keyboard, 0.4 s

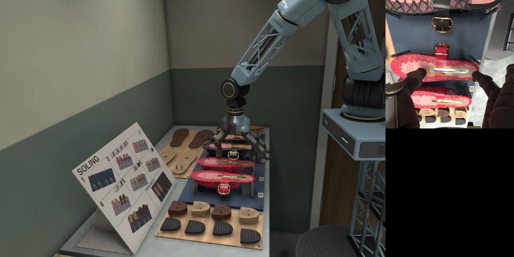R 147 503 1070, 0 100 0, 97 0 -24, 109, tips 0 -68 176, 30 124 157, 0 65 178, -30 125 157. Camera 604, -2 33 94, 100 6 0

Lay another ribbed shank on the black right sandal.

> d21 r13 w50
